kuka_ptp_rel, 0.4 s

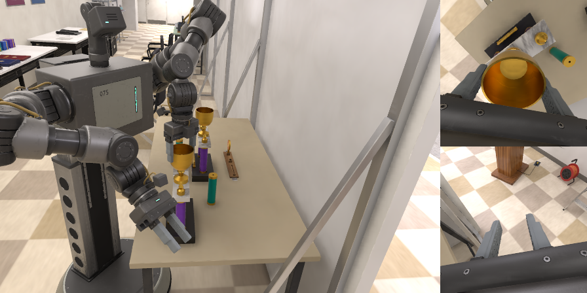R joints 111 43 -120 123 -57 -50 149, 616 -287 269, 82 -4 -57, 11 -97 22, 40. L joints 136 -2 -120 117 -41 28 -163, 394 13 299, 0 0 -100, 22 98 0, 83. Torso joints 727. Base. Camera 930 -713 786, -42 79 -45, 86 50 7

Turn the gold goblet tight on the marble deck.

R: PTP_REL {A1 -0.12, A2 -0.01, A3 -0.02, A4 -0.02, A5 0.08, A6 -0.12, A7 -0.05}
L: PTP_REL {A1 -1.20, A2 0.55, A3 1.42, A4 -0.05, A5 -2.09, A6 -0.36, A7 24.07}
L: GRIP(102.2)
SET_torso({t1 0.9})
